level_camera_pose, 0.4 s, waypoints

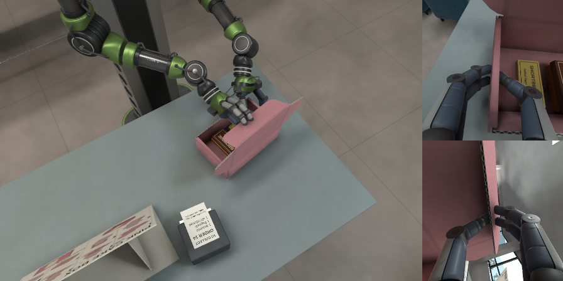R 69 802 501, 63 -25 -73, -16 -97 19, 0, tips 0 -6 142, 12 9 145, -12 9 144. L 129 958 634, 46 71 -53, -76 0 -65, 3, tips 0 12 144, 12 -8 145, -12 -8 145. Base. Camera 1004, -4 87 48, 100 4 0
R517701375563475427484403519000t500500500i500500500m500500500 L532740409546571447424500435003t500500500i500500500m500500500 B500500500

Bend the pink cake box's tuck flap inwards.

R520706372560459431473409530000t500512494i500481490m500485493 L532740409546572447424500435000t500476487i500518491m500518491
